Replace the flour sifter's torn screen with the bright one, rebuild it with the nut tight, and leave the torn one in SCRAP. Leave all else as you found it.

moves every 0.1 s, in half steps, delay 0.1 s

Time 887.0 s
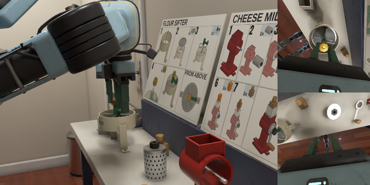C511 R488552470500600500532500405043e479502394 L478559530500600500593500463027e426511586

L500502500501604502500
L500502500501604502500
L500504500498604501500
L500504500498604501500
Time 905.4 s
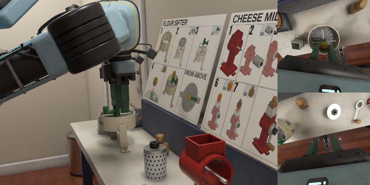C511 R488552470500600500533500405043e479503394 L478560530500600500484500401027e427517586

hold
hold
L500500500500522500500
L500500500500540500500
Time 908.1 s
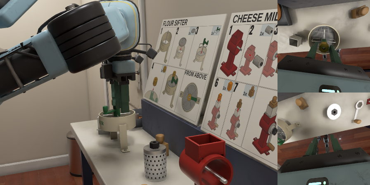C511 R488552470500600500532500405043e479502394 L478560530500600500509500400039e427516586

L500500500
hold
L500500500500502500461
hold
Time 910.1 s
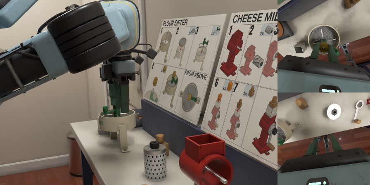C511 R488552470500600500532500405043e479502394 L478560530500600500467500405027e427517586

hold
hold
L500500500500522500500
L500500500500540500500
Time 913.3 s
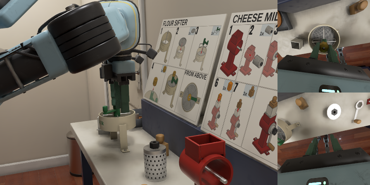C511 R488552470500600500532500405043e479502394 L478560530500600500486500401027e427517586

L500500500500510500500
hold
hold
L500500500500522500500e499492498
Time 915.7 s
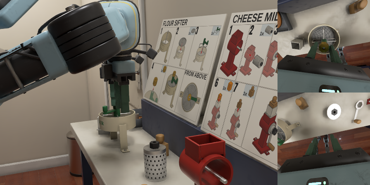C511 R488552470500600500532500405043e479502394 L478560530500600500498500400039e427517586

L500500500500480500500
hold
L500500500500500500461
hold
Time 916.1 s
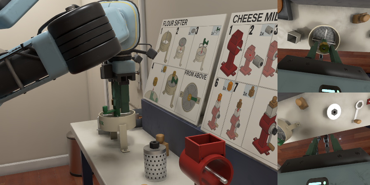C511 R488552470500600500532500405043e479503394 L478560530500600500515500401038e427516586

hold
hold
L500500500500504500500
L500500500500522500500
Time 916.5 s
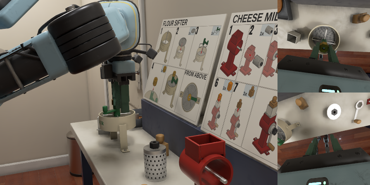C511 R488552470500600500532500405043e479503394 L478560530500600500515500401027e427516586

L500500500500538500500
L499500498500530500500
hold
L500500500
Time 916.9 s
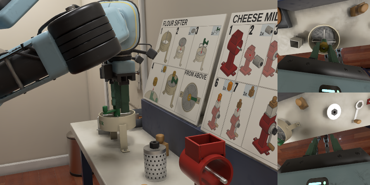C511 R488552470500600500532500405043e479503394 L478560530500600500495500400027e427517586

hold
L500500500500504500500
L500500500500522500500
L500500500500538500500
L500500500500528500500
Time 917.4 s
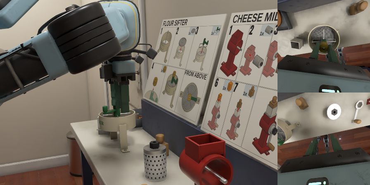C511 R488552470500600500532500405043e479503394 L478560530500600500488500401027e427517586

hold
hold
L500500500500522500500
L500500500498540501500e498500501
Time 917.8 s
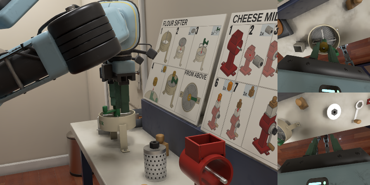C511 R488552470500600500533500405043e479503394 L478560530500600500476500403027e427518586

L500500500498530501500
hold
hold
hold
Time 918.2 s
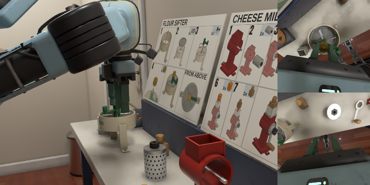C511 R488552470500600500532500405043e479502394 L478560530500600499457499410027e427518586

L500500500500522500500
L500500500500540500500
L500500500500528500500
L500500500500510500500
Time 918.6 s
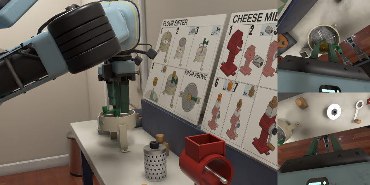C511 R488552470500600500533500405043e479502394 L478560530500600499443500418027e427518586

hold
hold
L500500500500500500512
hold
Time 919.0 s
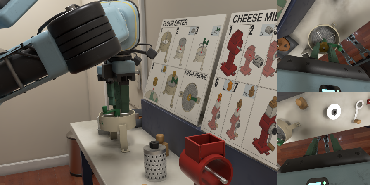C511 R488552470500600500532500405043e479502394 L478560530500600499440500420027e427518586

hold
hold
L500500500501476502500
L500500500502434499500
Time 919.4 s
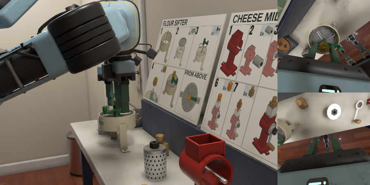C511 R488552470500600500532500405043e479502394 L478560530500600499442500419039e427518586

L500500500502406499500e496488501
L500500500500400500500
L500498500500422500500
L500500500500462500500
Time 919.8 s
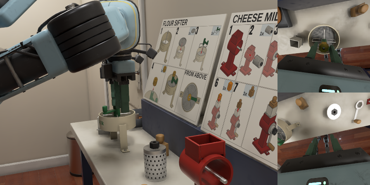C511 R488552470500600500532500405043e479502394 L478560530500600500505500400039e427516586

L500500500
hold
L500500500500500500461
L500500500
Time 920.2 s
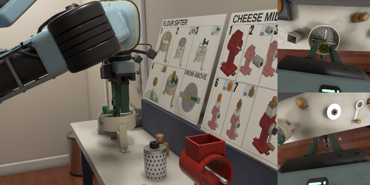C511 R488552470500600500533500405043e479502394 L478560530500600500514500401039e427516586

hold
hold
L500500500500512500500
L500500500500534500500
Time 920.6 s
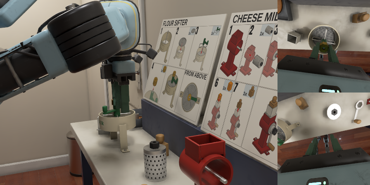C511 R488552470500600500532500405043e479502394 L478560530500600500513500401027e427516586

L500500500500536500500
L500500500500518500500
hold
hold
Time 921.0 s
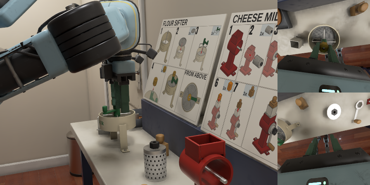C511 R488552470500600500532500405043e479502394 L478560530500600500494500400027e427517586

L500500500500522500500e498498501
L500500500500542500500
L500500500500530500500
hold
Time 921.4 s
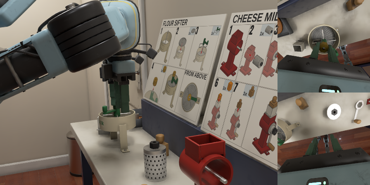C511 R488552470500600500532500405043e479502394 L478560530500600500476500403027e427517586

hold
L500500500500522500500
L500500500500540500500
L500500500500530500500
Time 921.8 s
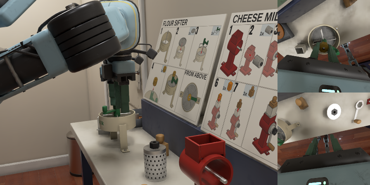C511 R488552470500600500533500405043e479502394 L478560530500600500463500407027e427517586

hold
hold
L499500498501522502500
L499500498500540503500
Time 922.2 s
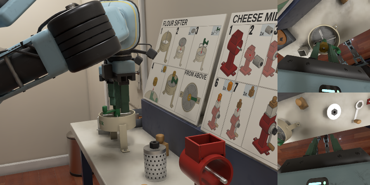C511 R488552470500600500533500405043e479502394 L478560530500600500453500412027e427518586

L500500500498528501500
L500500500500510500500
hold
hold
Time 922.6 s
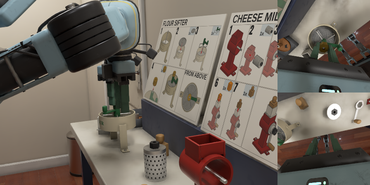C511 R488552470500600500533500405043e479502394 L478560530500600500438500421027e427519586

L500500500500500500512
hold
hold
hold
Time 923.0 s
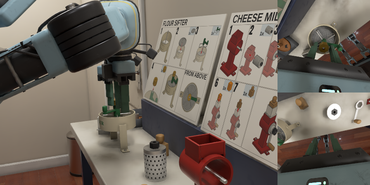C511 R488552470500600500532500405043e479502394 L478560530500600500438500421039e427519586

L500500500500476500500
L500500500500434500500e497488503
L500500500500406500500
L498500501502400499500
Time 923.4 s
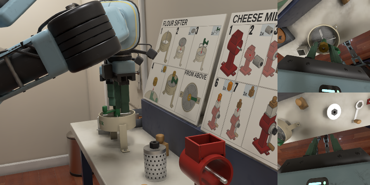C511 R488552470500600500533500405043e479502394 L478560530500600500468500405039e427518586

L500500500502422499500
L500500500500462500500
hold
hold
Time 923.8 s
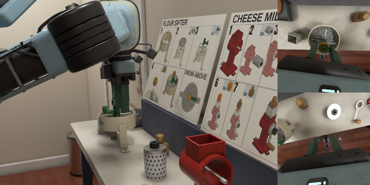C511 R488552470500600500532500405043e479502394 L478560530500600500513500401039e427516586

L500500500500500500461
hold
hold
hold
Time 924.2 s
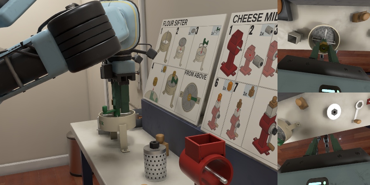C511 R488552470500600500533500405043e479502394 L478560530500600500513500401027e427516586

L500500500500514500500
L500500500500534500500
L500500500500536500500
hold
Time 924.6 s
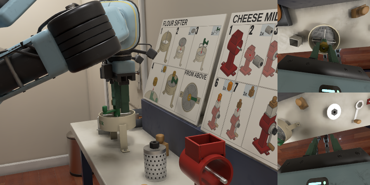C511 R488552470500600500533500405043e479502394 L478560530500600500497500400027e427517586

L500500500500504500500
hold
hold
L500500500500522500500e497494500
L500500500500540500500
